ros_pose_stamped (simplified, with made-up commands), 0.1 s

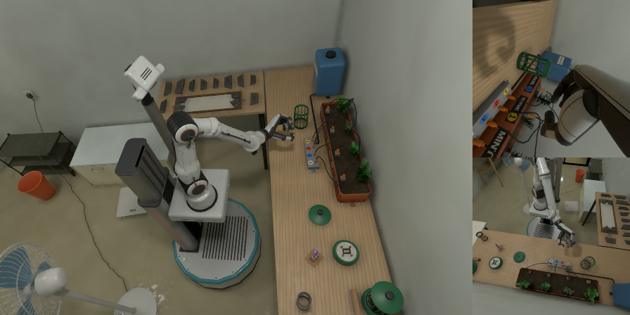R 546 359 194, 92 9 -38, -9 100 2, 9, tips 24 45 155, 25 89 157, 9 62 105, -14 57 94, -30 55 85. Base. Camera 503 -638 1402, -18 55 -81, 98 10 -14
pose: {position: {x: 0.5459, y: 0.3586, z: 0.1939}, orientation: {x: -0.030, y: 0.830, z: 0.032, w: 0.556}}
gripper: {position: 0.0094}
thumb: {thumb_x: 0.0244, thumb_y: 0.0447, thumb_z: 0.1546}
index: {index_x: 0.0247, index_y: 0.0889, index_z: 0.1571}
middle: {middle_x: 0.0092, middle_y: 0.0620, middle_z: 0.1050}
ring: {ring_x: -0.0139, ring_y: 0.0572, ring_z: 0.0942}
little: {little_x: -0.0303, little_y: 0.0553, little_z: 0.0846}
base: {forward: 0.0000, left: 0.0000, turn_left: 0.000}

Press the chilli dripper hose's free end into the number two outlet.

finished: true
